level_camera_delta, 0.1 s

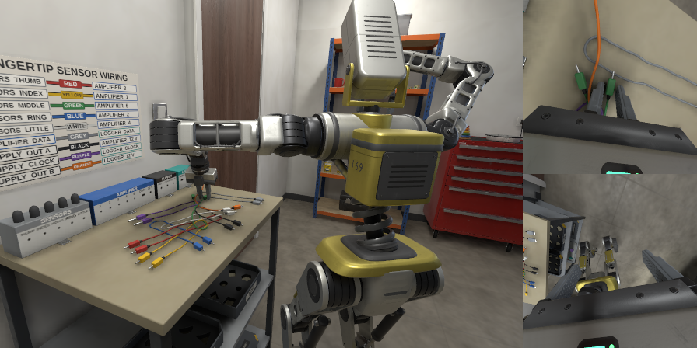R 419 36 987, 0 100 0, 98 0 19, 110. L -213 370 983, 4 95 30, 99 0 -11, 22. Base. Camera 388, 1 27 96, 100 -4 0

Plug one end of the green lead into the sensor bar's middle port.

L500501500500500500478 B500500500
